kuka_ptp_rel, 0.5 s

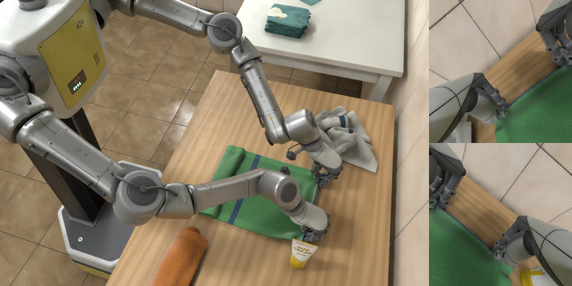R joints 63 25 -74 58 40 -50 61, 833 -124 19, -1 0 -100, 100 1 -1, 0, tips 17 41 135, 26 53 135, 6 55 136, -11 52 131. L joints 79 18 -110 49 66 -31 67, 845 56 17, -1 0 -100, -99 13 1, 0, tips 17 -41 135, 26 -54 136, 2 -52 134, -11 -49 131. Torso joints 734. Base. Camera 742 -630 990, -22 59 -78, 95 31 -3

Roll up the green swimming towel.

R: PTP_REL {A1 0.35, A2 1.34, A3 0.58, A4 2.87, A5 0.40, A6 -2.04, A7 0.19}
R: SET_thumb({thumb_x 0.1, thumb_y 0.3, thumb_z 0.9})
L: PTP_REL {A1 1.25, A2 2.09, A3 0.46, A4 4.01, A5 -0.93, A6 -1.33, A7 1.61}
